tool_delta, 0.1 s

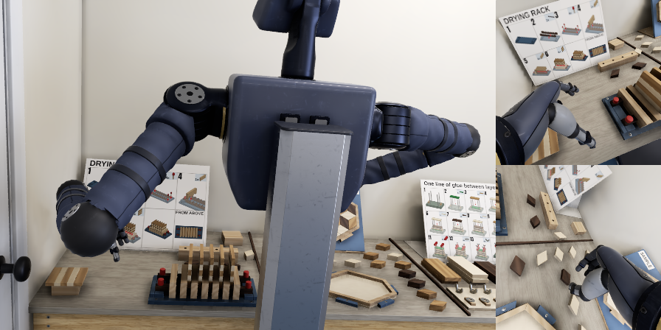R 247 499 1341, 0 100 0, -77 0 64, 15, tips 15 26 124, 15 68 126, 6 43 74, -10 40 66, -21 39 59. L -298 511 1119, 41 91 2, 11 -3 -99, 96, tips 15 12 123, 24 -105 124, 7 -106 125, -10 -40 66, -22 -39 60. Base. Camera 1491, 2 22 98, 100 -9 0

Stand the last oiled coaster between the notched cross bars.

R500500500500500500499t500500500i500500500m500500500r500500500l500500500 L453498495501469498499t500500500i500500500m500500500l500500500 B500500500
